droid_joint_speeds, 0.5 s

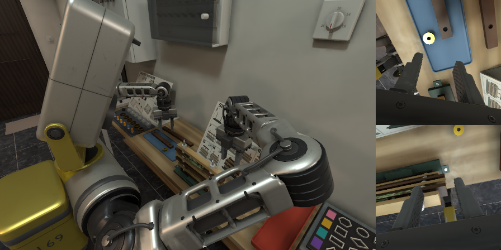R joints 123 32 -115 97 -63 81 -125, 449 -134 978, 0 0 -100, 2 -100 0, 44. L joints 102 55 -97 103 -83 91 -72, 444 259 919, 1 0 -100, 87 -49 1, 44. Torso joints 330. Base. Camera 22 -416 1425, 55 66 -52, 76 -65 -1

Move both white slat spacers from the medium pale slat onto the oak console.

[0.08, -0.12, 0.09, 0.18, 0.09, -0.03, 0.29, 0.60, 0.22, -0.59, 0.25, -0.03, 0.33, 0.23, -0.73, 0.60, 0.003, 0.000, 0.000, 0.000]
